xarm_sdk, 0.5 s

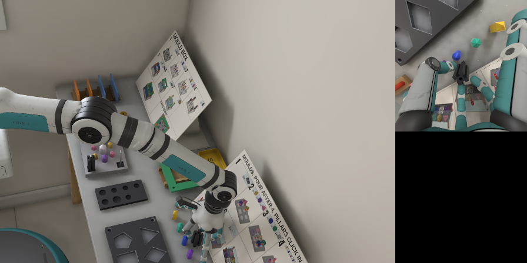R 671 -319 62, -14 0 -99, 99 -1 -14, 41, tips 0 -29 146, 113 -37 129, 17 23 146, -16 23 146, -112 -36 130. Base. Camera 204 -952 1335, 36 60 -72, 92 -36 15
arm.set_servo_cartesian([670.5, -319.3, 62.3, -171.7, -0.1, 89.6])
arm.set_gripper_position(223)
arm.move_thumb(0.0, -28.8, 146.3)
arm.move_index(112.9, -36.8, 129.1)
arm.move_middle(16.8, 23.3, 146.2)
arm.move_ring(-16.5, 23.3, 146.2)
arm.move_little(-111.9, -36.3, 130.1)
base.move(0.0, 0.0, 0.0)

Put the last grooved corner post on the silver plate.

arm.set_servo_cartesian([670.7, -319.2, 58.8, -171.8, 0.0, 89.7])
arm.set_gripper_position(183)
arm.move_thumb(0.0, -24.8, 146.3)
arm.move_index(112.3, -37.0, 128.9)
arm.move_middle(14.8, 20.3, 146.2)
arm.move_ring(-14.5, 20.3, 146.1)
arm.move_little(-113.1, -36.4, 128.7)
base.move(-0.2, -0.2, 0.0)
